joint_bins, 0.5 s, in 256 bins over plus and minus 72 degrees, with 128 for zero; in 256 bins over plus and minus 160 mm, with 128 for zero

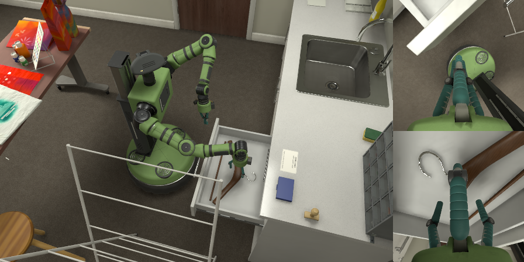R joints 77 21 -56 42 -121 97 -135, 642 -255 63, 5 0 -100, -50 -87 -2, 89. L joints 124 24 -127 130 -95 37 -85, 378 6 86, 18 -33 -93, -20 -94 29, 2. Torso joints 470. Camera 671 -1089 1638, -18 54 -82, 96 26 -4

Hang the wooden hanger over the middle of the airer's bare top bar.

126 127 127 124 128 124 126 222 128 128 128 128 128 128 128 1 128
